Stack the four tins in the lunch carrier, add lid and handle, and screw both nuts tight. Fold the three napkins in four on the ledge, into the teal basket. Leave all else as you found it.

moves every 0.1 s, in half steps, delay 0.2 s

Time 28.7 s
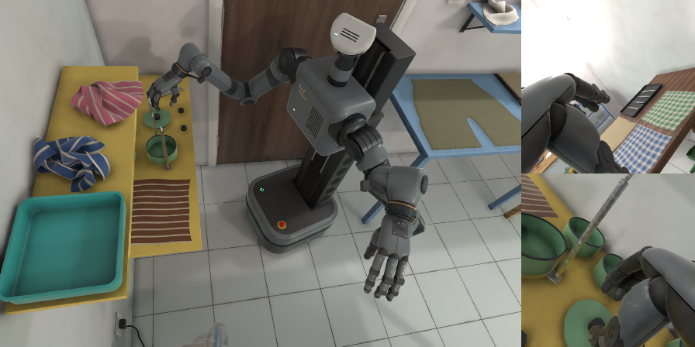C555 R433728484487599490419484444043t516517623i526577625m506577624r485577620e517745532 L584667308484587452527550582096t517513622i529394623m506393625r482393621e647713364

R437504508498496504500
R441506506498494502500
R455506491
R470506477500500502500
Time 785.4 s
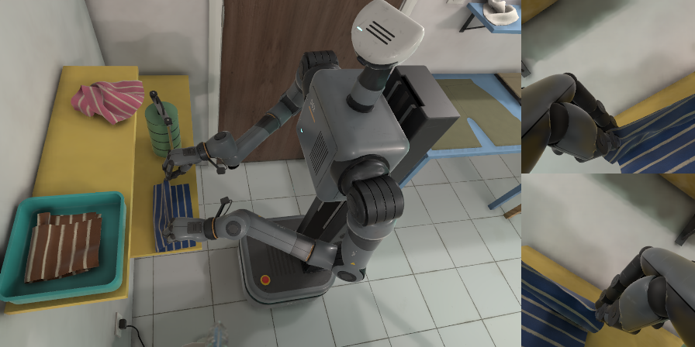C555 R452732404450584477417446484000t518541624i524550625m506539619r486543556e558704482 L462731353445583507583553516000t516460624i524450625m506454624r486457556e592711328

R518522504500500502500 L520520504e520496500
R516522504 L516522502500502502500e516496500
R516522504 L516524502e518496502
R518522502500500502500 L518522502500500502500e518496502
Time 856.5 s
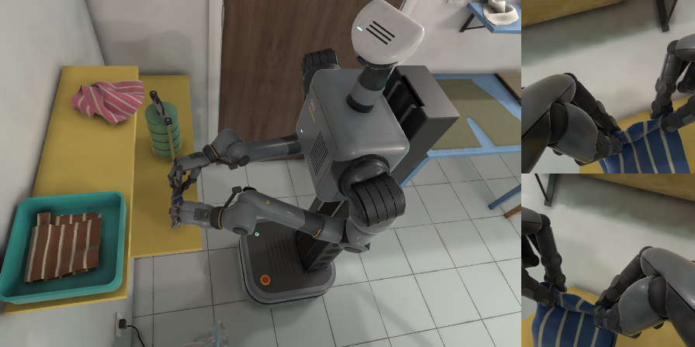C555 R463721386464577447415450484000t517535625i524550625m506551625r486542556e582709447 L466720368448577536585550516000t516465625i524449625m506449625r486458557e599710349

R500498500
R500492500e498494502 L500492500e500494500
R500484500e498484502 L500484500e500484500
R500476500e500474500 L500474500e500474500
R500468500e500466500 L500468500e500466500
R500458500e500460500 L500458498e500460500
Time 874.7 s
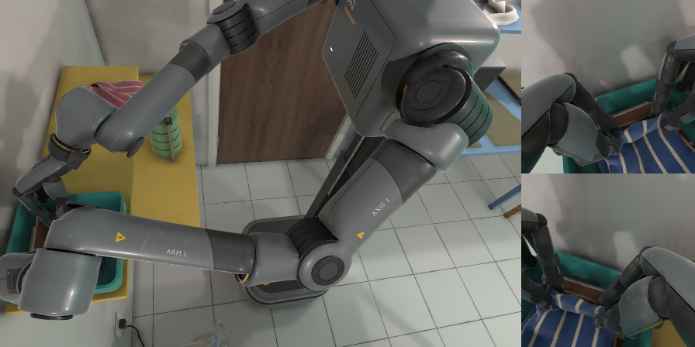C555 R421645318514589457402507482000t517535625i524551625m506551625r486542556e496595414 L425644299498589546598493518000t516465625i524449625m506449625r486458557e536615298

R498492500500500504500t500482500i502519500m500518501r500500507 L500492500499500506500t500519500i502481500r500501506
R500490500500500504500t500483500i502516499m500514500r500500505 L500490500i501485499m500486501r500501505
R502488500500500504500t500493500i501508500m500506500r500499503 L500488500500500504500t500507500m500494500
R502488500497500506500i500503500 L500484500499500506500t500501500r500500502
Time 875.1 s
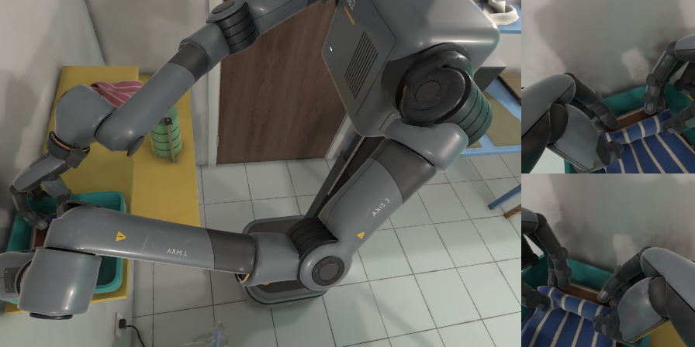C555 R420643318512589456402504482024t517526624i525566625m506568625r487541564e496595414 L424643299496589545598495518025t517474623i525433625m506432624r487459563e537616298

R502486500 L502486500i500499500
R504484502500500504500t500501500 L504484502500500504500
R506480503500500504500 L506480503500500504500
R508480501500500504500e492498517 L508480501498500504500
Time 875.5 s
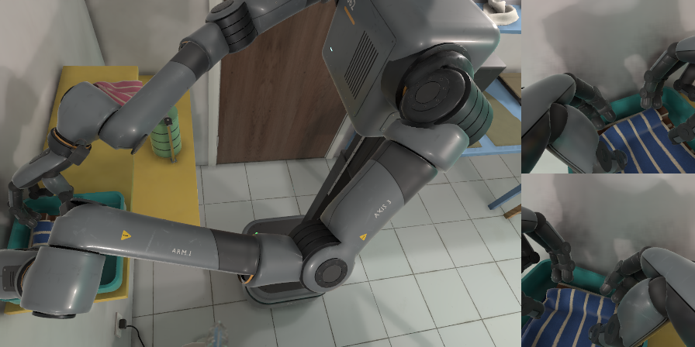C555 R420640318509589455402501482039t517519624i526574625m506574625r487540567e495597417 L424639299493589545598499518038t517480623i526426624m506426624r487460567e538616297

R504486500 L506486501
L502494500500500502500
R500500500
hold
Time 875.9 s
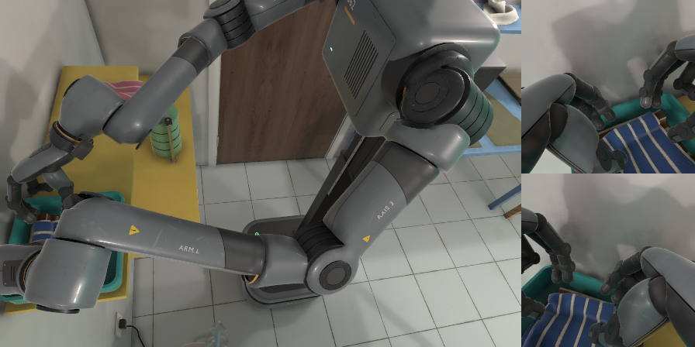C555 R421637319506589455402498482038t517520624i526574625m506574625r487540567e494596420 L425636300491589544598501518038t517480623i526426624m506426624r487460567e540617296

hold
hold
R516474504499500506500t500495500i500505500m500505500 L516474502500500504500t500506500i501494500m500494500
R529450507499500508500t500493500i501507500m500507500 L530450503499500508500t500512500i501489500m500489500
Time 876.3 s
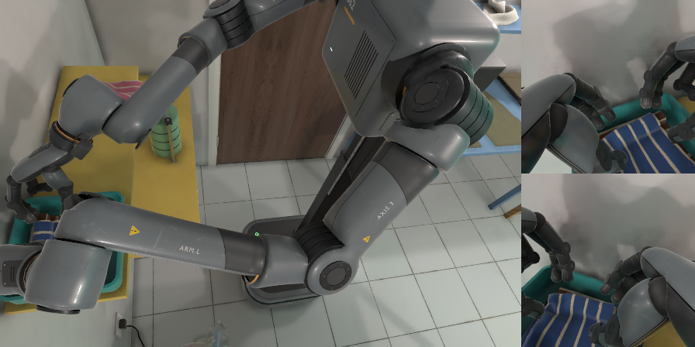C555 R421637318507589455402498482038t517520624i526574625m506574625r487540567e494596420 L425636299490589544598502518038t517480623i526426624m506426624r487460567e540617296

R537438512497500510500 L538438504497500510500t500516500i501484500m500484500
R537442514497498510500 L537442508497500508500t500518500i502483500m500483500
R531462529501498510500 L530460519497502508500t500515500i502483500m500482500
R524484547503498510500 L523484532495504508500t500516499i502485499m500483500
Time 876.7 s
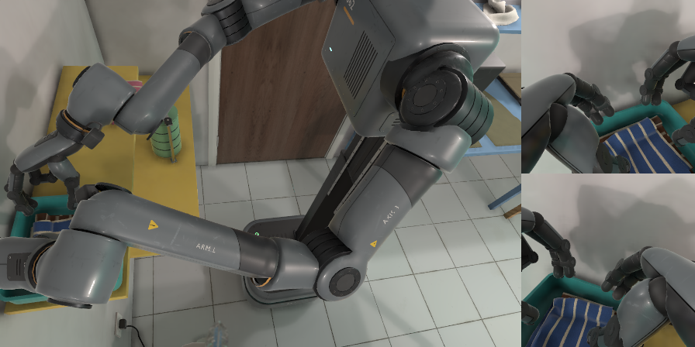C555 R427627320501589454402492482050t517514624i527580625m506581625r487540567e492599428 L431626300485589543598508518064t517493624i527412625m506412625r487460567e546618294

R517496554501498510500e497518566 L518494542495504508500t500511498
R517496556501498510500 L518494544495504508500i500496499
R521496556503498510500 L520494544493504507500
R523494555503498512500 L522494544493504507500
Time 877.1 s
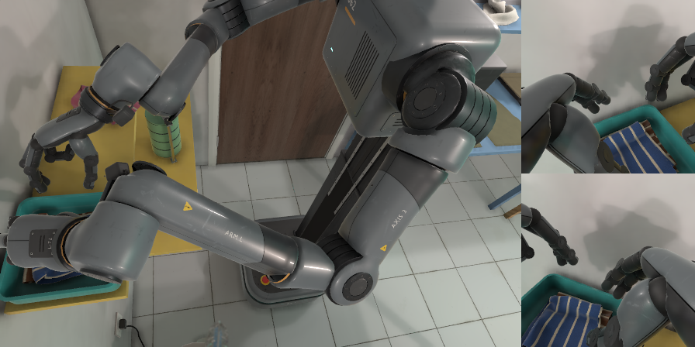C555 R431623329494589455403484481051t517513624i527581625m506581625r487540567e492602441 L435622307481589540598514516096t517511622i529394624m506393625r487460567e551622295

R523492553501498512500 L522494542495504508500
R521494554501498510500 L520494540495504508500
R519494554501498510500 L518494540493504507500
R519494556503498512500 L518494542493504507500
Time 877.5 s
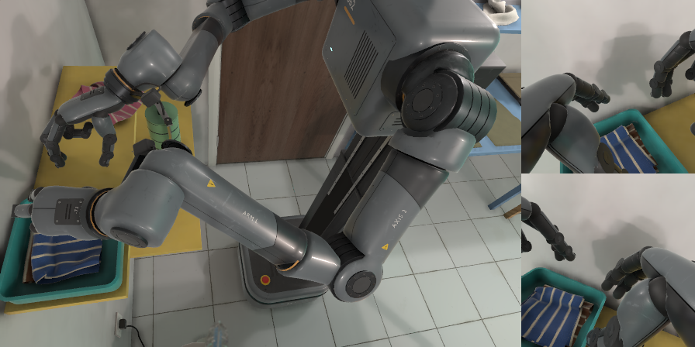C555 R436621342486588455405475480051t517513624i527581625m506581625r487540567e494606454 L440621316476590537597520512096t516513622i529394623m506393625r487460567e554625296

R521494556503498512500e516504558 L520494544493504507500
R521496554501498510500e518502558 L520494544493504507500
R517502556501498512500e524506559 L516500546493504505500
R510508557501500514500e530508557 L508502545493504505500
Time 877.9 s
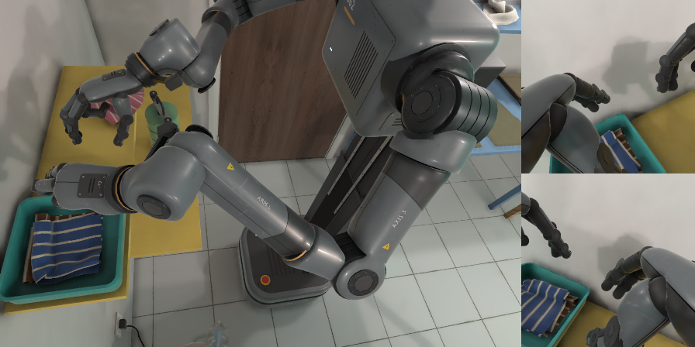C555 R439619354479587456408467478051t517513624i527581625m506581625r487540567e498608466 L443619325472590532596526509096t516513622i529394623m506393625r487460567e557628298

R508512559500500516500 L503506547494506503500
R506512559500500516500 L503506547494506503500
R506514559500500516500 L503506547493506505500
R508512559500500516500 L506506545493506505500
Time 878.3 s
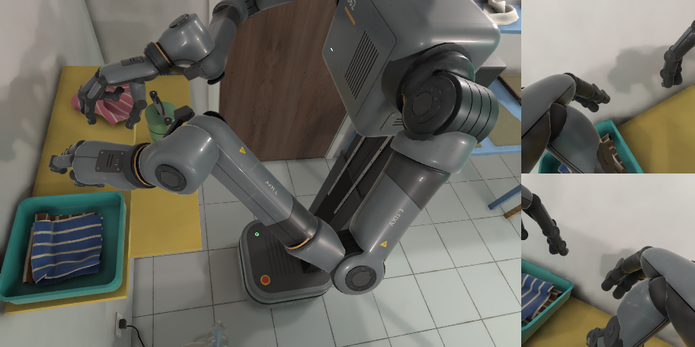C555 R441621366469584456413457478052t517513624i527581625m506581625r487540567e505610479 L445620335470591529595530504096t516513622i529394623m506393625r487460567e557630301

R508512559500500516500 L505506547493504505500
R508512559501500514500e545498551 L505506547493504505500
R508514559501500514500e549496549 L505506547491506505500
R506512559500500516500e554500546 L503506547492506503500
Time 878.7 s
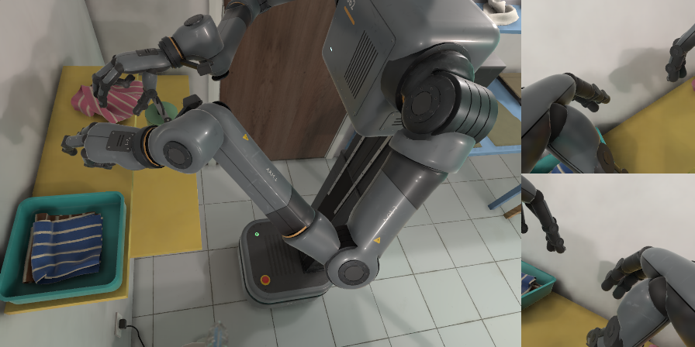C555 R442623379459580456418447478052t517513624i527581625m506581625r487540567e515611490 L446621345467591525594534499096t516513622i529394623m506393625r487460567e556631304

R506512559498500516500e558502540 L503504547494506503500
R506514559498500516500e561506536 L503506547493506505500
R504522557500502516500 L499512548493504505500
R501532552502504516500 L495518550494504503500
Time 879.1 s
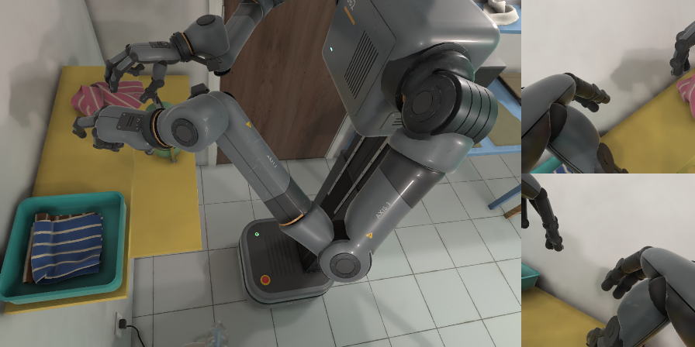C555 R443625392450575456425437478052t517513624i527581625m506581625r487540567e527611500 L446622355466591521593537492096t516513622i529394623m506393625r487460567e555632307

R497536550501506514500 L493520550494504503500
R497536550501506514500 L493520550494504503500
R497536550500506516500e569536489 L493520550494506503500
R499536550500506516500e572540479 L493520550494506503500
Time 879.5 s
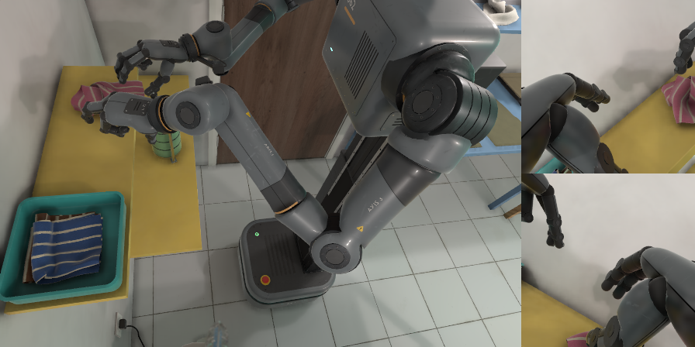C555 R443632404441569458432429480052t517513624i527581625m506581625r487540567e541618501 L445626366464591518591539488096t516513622i529394623m506393625r487460567e552634312

R499534550502504516500 L493520550493504505500
R499538552503506514500e549520491 L493520552493504505500
R499540554503506512500e505474529 L493518552494504503500
R497536554503504514500 L493520552494504503500
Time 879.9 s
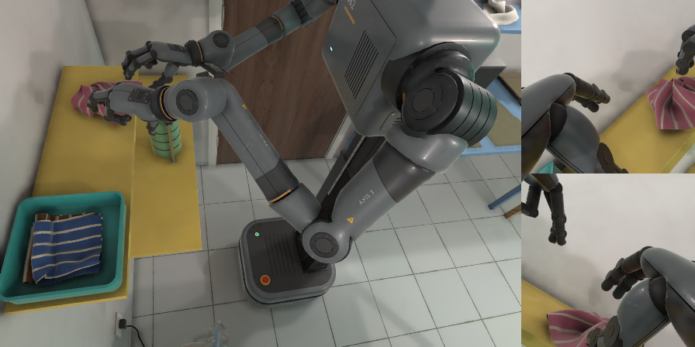C555 R442638413432562461439423482052t517513624i527581625m506581625r487540567e553624497 L444630375462591515590540483096t516513622i529394623m506393625r487460567e550634316

R495536554502504516500 L491520551494506503500
R497532548501504514500 L493520548496506504500
R499518528 L497512528
hold
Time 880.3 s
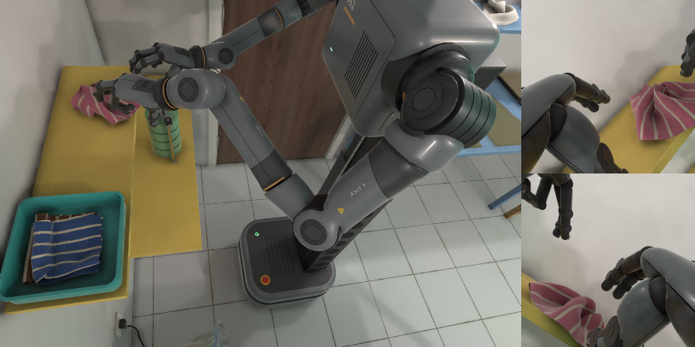C555 R441647427423554466448416483052t517513624i527581625m506581625r487540567e551616505 L441635387460591511588542477096t516513622i529394623m506393625r487460567e546634323

R502500496500500500500 L502498496500500500500
hold
hold
hold
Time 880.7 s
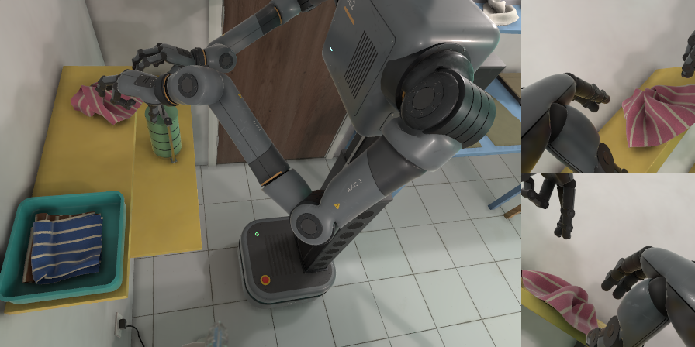C555 R441648429422553466450415483052t517513624i527581625m506581625r487540567e551615506 L441636389459591511587542476096t516513622i529394623m506393625r487460567e546635323

L500500502
L500500502
hold
L500500500
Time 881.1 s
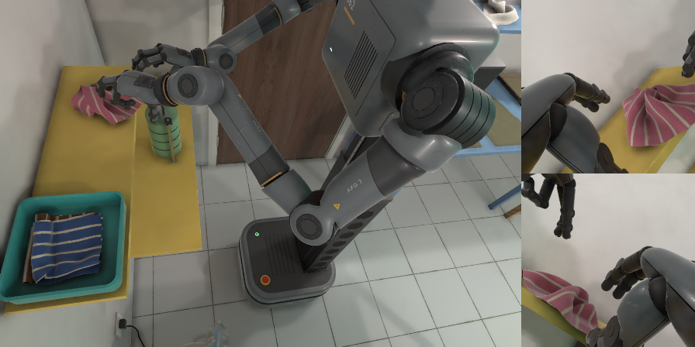C555 R441649429422553466450415483052t517513624i527581625m506581625r487540567e551615506 L441636390459591511588542476096t516513622i529394623m506393625r487460567e546635323

hold
hold
hold
hold
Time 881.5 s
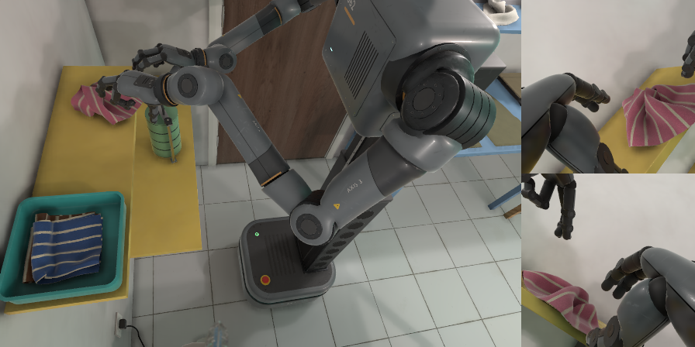C555 R441649429422553466450415483052t517513624i527581625m506581625r487540567e551615506 L441636390459591511587542476096t516513622i529394623m506393625r487460567e546635324

hold
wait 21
R496504502502502500500 L498508502500504500500
R492508501 L494516503500508500500
R490510501502502500500 L492522503500508500500
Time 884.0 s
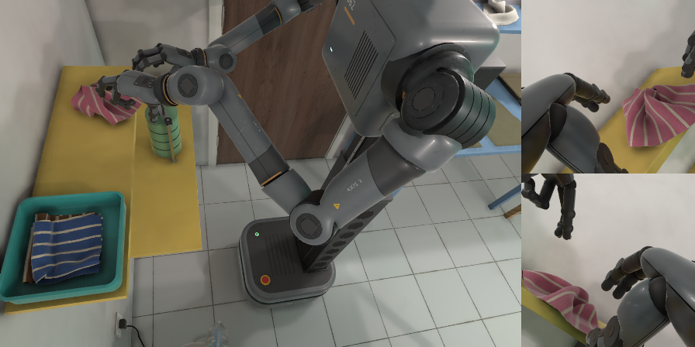C555 R441649429422553466450415483052t517513624i527581625m506581625r487540567e551616505 L441636390459591511587542476096t516513622i529394623m506393625r487460567e546634323

R488510501502502502500 L492520503500508500500
R488510503 L493520505500510498500
R490510503500504500500 L493520505500510498500
R490510503 L493520505500510500500
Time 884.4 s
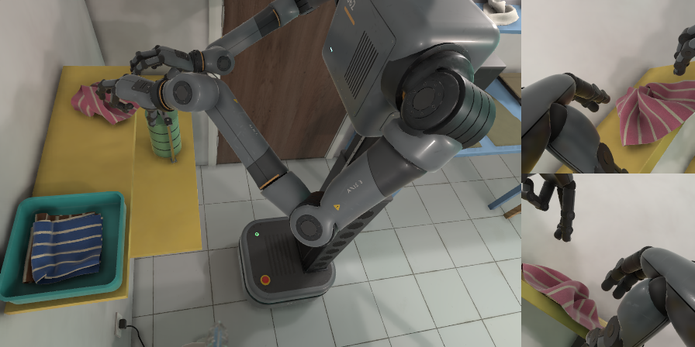C555 R439651429421552468450415483052t517513624i527581625m506581625r487540567e549617504 L439640391461591514586542470096t516513622i529394623m506393625r487460567e545634322

R490510501502502500500 L493520505500510500500
R490510501502502500500 L494520503500510500500
R490510501502502500500 L492520503500508500500
R492512501502502500500 L494524503500506500500
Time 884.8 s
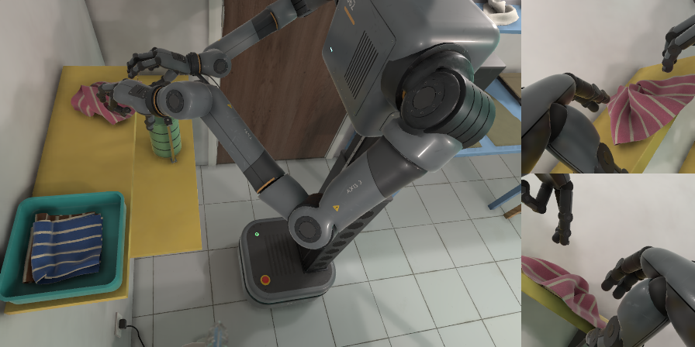C555 R437653430421553470450415483052t517513624i527581625m506581625r487540567e548618503 L438644392462591516584541464096t516513622i529394623m506393625r487460567e544633321

R494514503 L495524506500504500500
R494514503500502500500 L498526504500504500500
R492512503 L498526504500504500500
R492512501502502500500 L496528502
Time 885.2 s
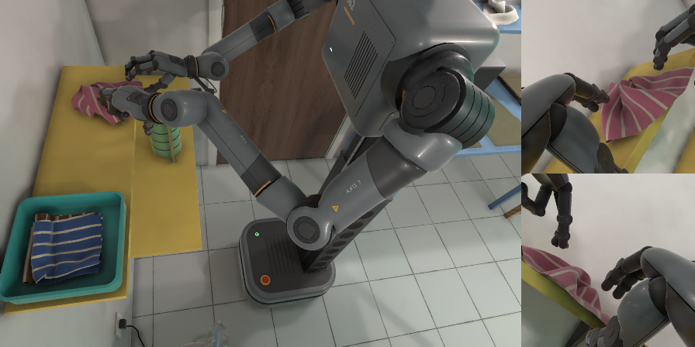C555 R435656430420553472450415483052t517513624i527581625m506581625r487540567e547620501 L437650393463591518582541460096t516513622i529394623m506393625r487460567e543633320

R494512501 L496526504500502500500
R496514502 L498524502
R498512500 L500518502
R500512500 L502518500
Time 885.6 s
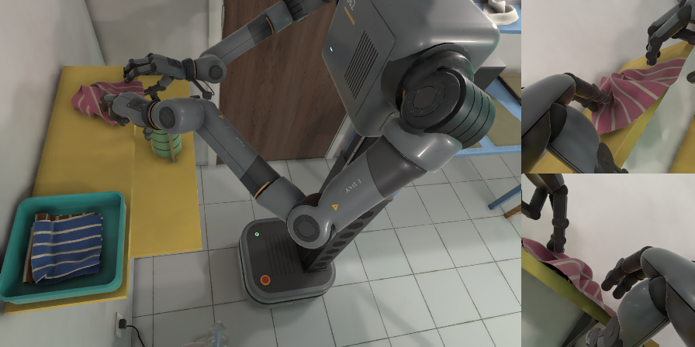C555 R433659431420553473450415483052t517513624i527581625m506581625r487540567e545620500 L436656393464591518581541458096t516513622i529394623m506393625r487460567e544633321

R502512500 L502516500
hold
R500502500
hold
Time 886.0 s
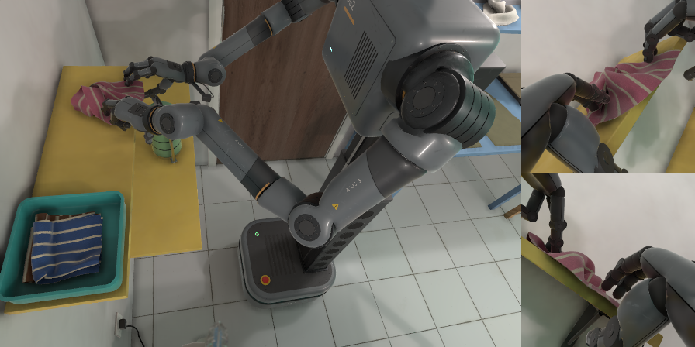C555 R433661431420553473450415483052t517513624i527581625m506581625r487540567e545621499 L436659394464591518581541458096t516513622i529394623m506393625r487460567e545634322

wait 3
L500500498
hold
L500500498
hold
hold
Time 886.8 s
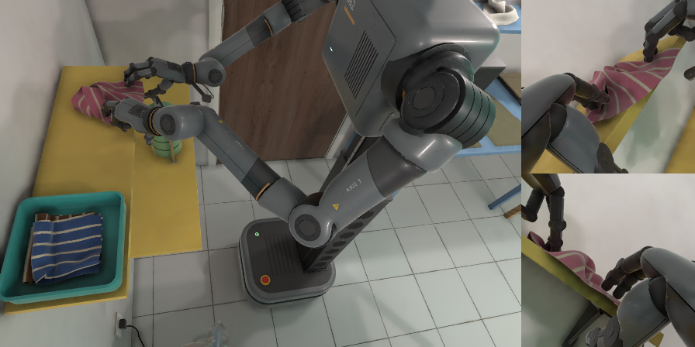C555 R433661431420553473450415483052t517513624i527581625m506581625r487540567e544621499 L436659393464591518581541458096t516513622i529394623m506393625r487460567e545634322

hold
hold
R500502500 L500502500
hold
R500502498 L500502500
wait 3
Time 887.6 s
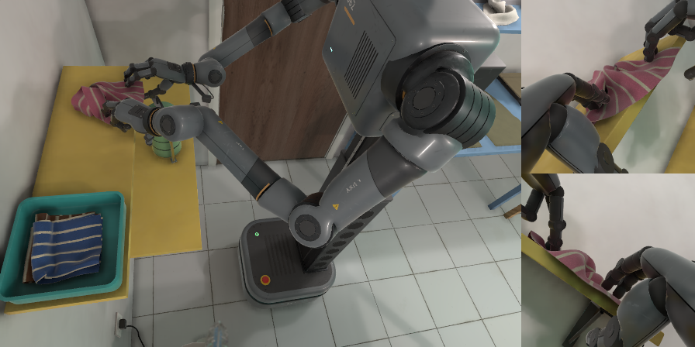C555 R433662431420553473450415483052t517513624i527581625m506581625r487540567e544621499 L436660393464591518581541458096t516513622i529394623m506393625r487460567e545634322

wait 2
R500502500 L502502500
hold
R500502500 L500502500
hold
Lm500501500
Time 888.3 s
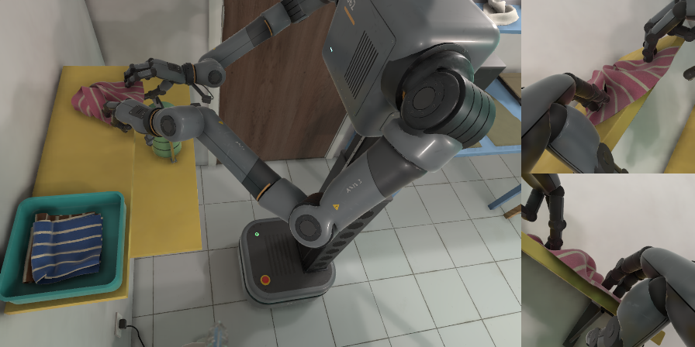C555 R433662431420553473450415483052t517513624i527581625m506582625r487540567e544621499 L436660393464591518581541458096t516513622i529394623m506393625r487460567e545634322

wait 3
R500502500m500499500 L500502500
L500504500
R500502500
hold
R500502500i500499500m500498499
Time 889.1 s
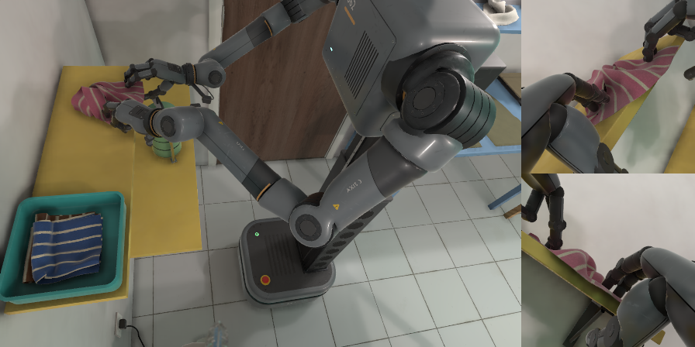C555 R433662431420553473450415483053t517513624i527582625m506582625r487540567e544621499 L436660393463591518581541458096t516513622i529394623m506392624r487460567e545634322

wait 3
Ri500498500 L500502500m500502500
Ri500498499 L500504500
Rm500498500
Lm500502501
Ri500498500
hold
Lm500503501
hold
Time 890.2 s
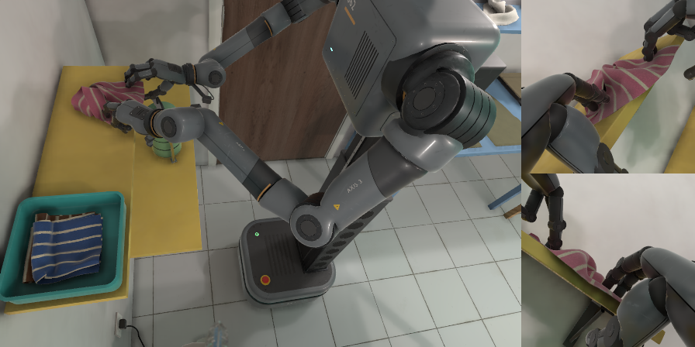C555 R433662431419553473450415483052t517513624i527581625m506581625r487540567e544621499 L436661393463591518581541458096t516513622i529394623m506392624r487460567e545634322

hold
Rm500497500
Ri500498501 Lm500503501
Lm500504501
hold
L498504500
Ri500498500
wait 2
Lm500504501
Ri500498499m500498500
L502504500500498498500
R500504500500502500500 L508504499500492498500
L512504499498488498500
R502502500 L514504497498488498500
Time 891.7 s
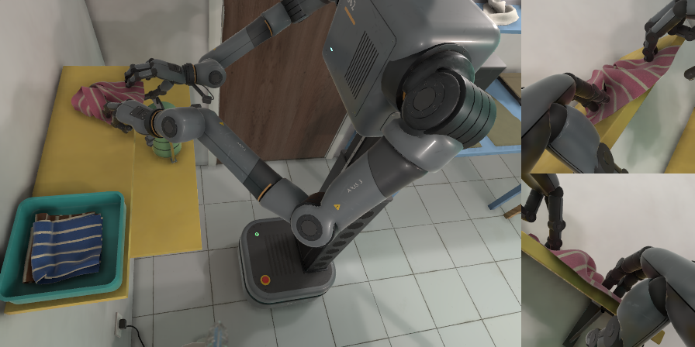C555 R433662431419553473450415483052t517513624i527581624m506581625r487540567e544621499 L437660393463591518582542460096t516513622i529394623m506392625r487460567e547635323

R502502500 L512504497500486498500e517508512
R502502500 L512506497500486498500m500505501e513506507
R502502500500502500500 L512506497498486498500e511506507
L512506497498486498500e509506507
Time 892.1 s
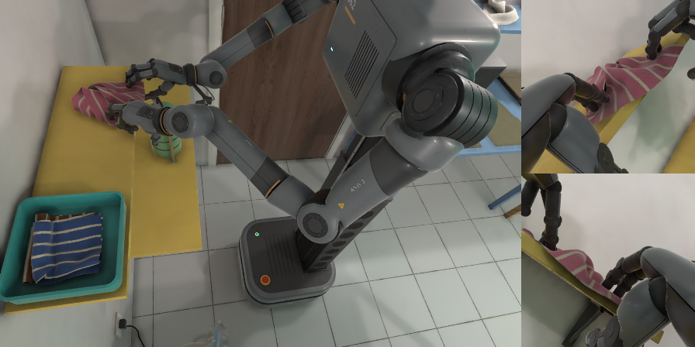C555 R434662431419552474450415483052t517513624i527581624m506581625r487540567e545621499 L440660393461591515585541468096t516513622i529394623m506392625r487460567e551637326

R502502500i500498501 L512506497500486498500e510504505
R502502500500502498500 L512506499500486498500e508504505
L512506499498486498500e506504505
R500502500 L512506499498486498500e506504505
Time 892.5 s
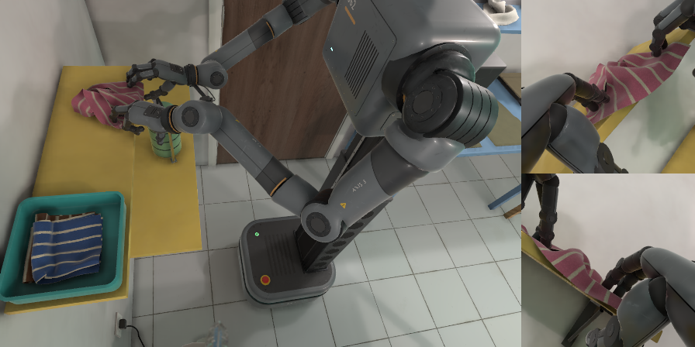C555 R434662431419552474450415484052t517513624i527581625m506581625r487540567e546622498 L442660393460591511588542476096t516513622i529394623m506392624r487460567e552638327

R500502500m500497499 L512506497500486498500m500506501e506502505
R502502500 L512506497500484498500e504502504
R502502500500502500500i500497499 L512506497500484498500e502500504
R502502500 L512504497500486498500e500500504
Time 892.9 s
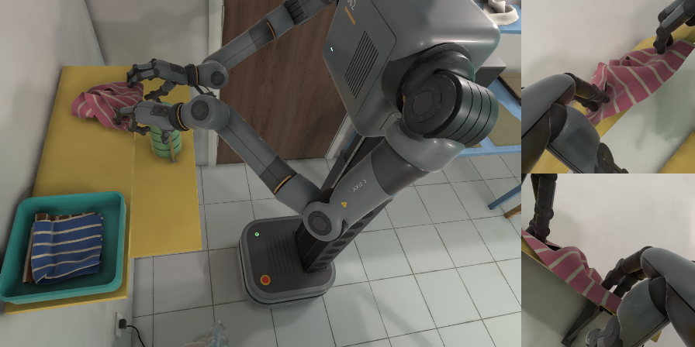C555 R435662431419553475450415484052t517513624i527581625m506581624r487540567e546622498 L445660393459591506590542486096t516513622i529394623m506393624r487460567e554639328

L510504497498486496500e498500504
R502504500m500498500 L510506499498486496500e496500504
R502504500500502498500i500498500 L508506501500486498500e496498502
L508506499500486498500e494498501
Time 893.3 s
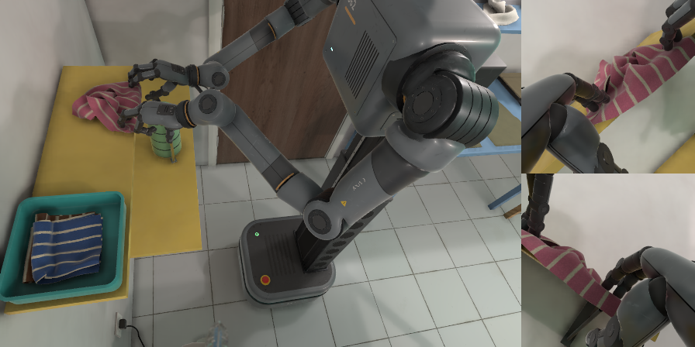C555 R435662431418552476450415485052t517513624i527581624m506581624r487540567e547623498 L448660392459591502591541495096t516513622i529394623m506393624r487460567e554639329

L510506499500486498500e494498503
R502502500 L510506499500486498500e494498503
R502502500500502500500 L508506499498486498500e492498503
R502502500 L508506499498488496500e492498503
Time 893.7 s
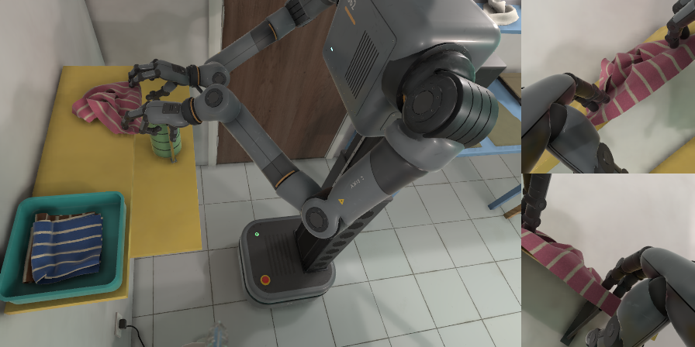C555 R436662431418553476449415485052t517513624i527581625m506581625r487540567e548623498 L450660392458591498591542504096t516513622i529394623m506393624r487460567e553638329

L506506499500490496500e494498503
L504506498500494498500
hold
hold
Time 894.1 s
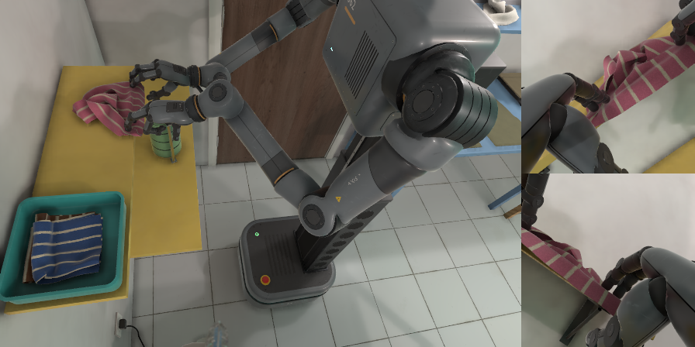C555 R436662431418552477450415486052t517513624i527581625m506581625r487540567e549624498 L451660393458591495590542510096t516513622i529394623m506393624r487460567e552638329

Ri500498500
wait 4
Lm500506502
hold
hold
Lm500506501
L498506498
hold
Rm500498500
hold
hold
Ri500499501
hold
Ri500499500
hold
hold
R498502500500500500500
R498500500497500510500 Lm500505500
R496498498494500521500
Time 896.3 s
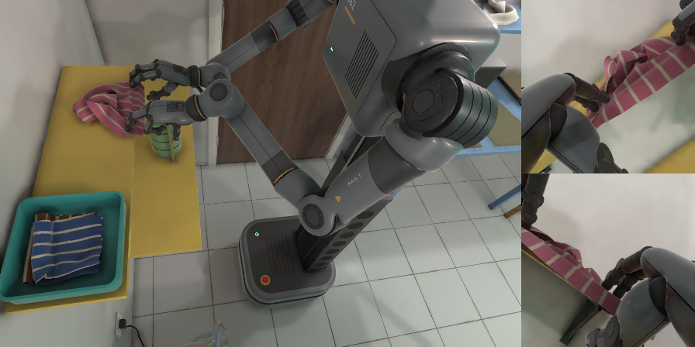C555 R436662431418552477450415486052t517513624i527581625m506581625r487540567e549624498 L451660393458591495590542510096t516513622i529394623m506393625r487460567e551638329

R492500497493500527500m500499499
R490504497493500527500m500501500 Lm500504501
R492506497493500525500i500501500
R496506498494500521500
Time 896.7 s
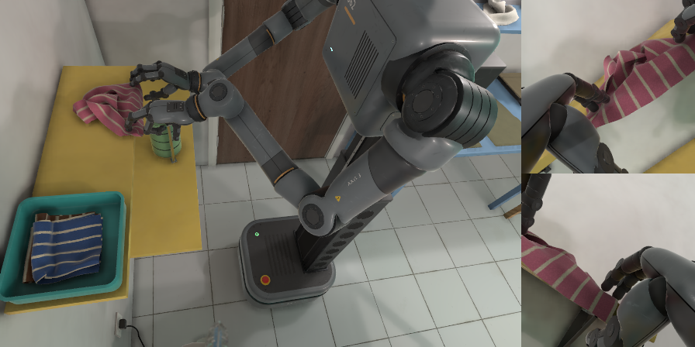C555 R435662431410536475466407490051t517513624i527580625m506580624r487540567e544625494 L451660393458591495590542510096t516513622i529394623m506394624r487460567e551638329

R498502500497500512500
Lm500504502
R498500500500500500500
Lm500503502
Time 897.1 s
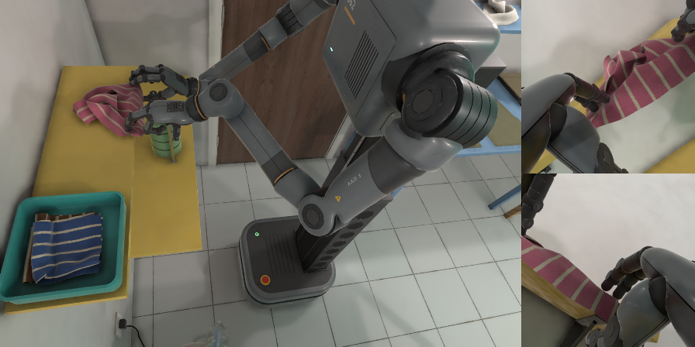C555 R434662430407526474475403493052t517513624i527581625m506581625r487540567e542627491 L451660393458591495590542510096t516513622i529394623m506394624r487460567e551638329

hold
hold
R500498500t500503500i500497500m500497500
R502496500t500505500i500495500m500495500 Lm500503500
R502494500t500505500m500495500
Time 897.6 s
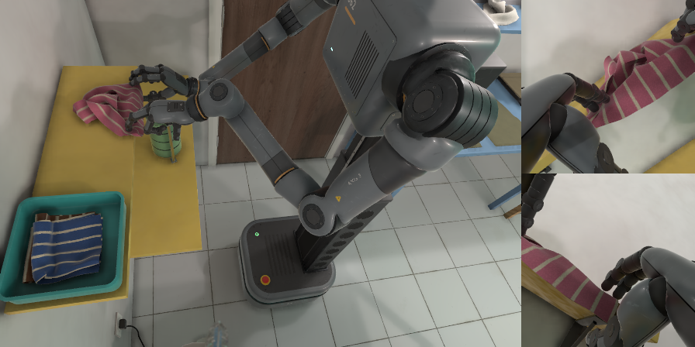C555 R434662430407526474475403493051t517513624i527580625m506580625r487540567e542627491 L451660393458591495590542510096t516513622i529394623m506393625r487460567e552638329

R500494500t500504500i500495500m500495500
R500494500t500504500i499495500m500495500
R502494500t500504500i499495500m500495500
R502492500t500504500i499494500m500495500
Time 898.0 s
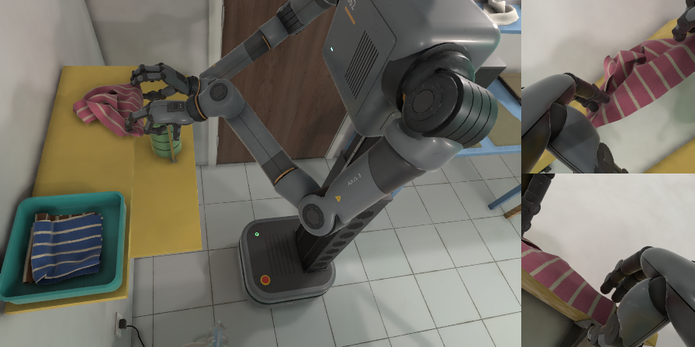C555 R435661431407526474475403493039t517518624i526574625m506573625r487540567e542627492 L451660393458591495590542510096t516513622i529394623m506393624r487460567e552638329

R502492500t500505500i499494500m500495500
R502494500t500505500i499494500m500495500
R504494500t500505500i499494500m500495500e510502501
R504494500t500505500i499494500m500495500
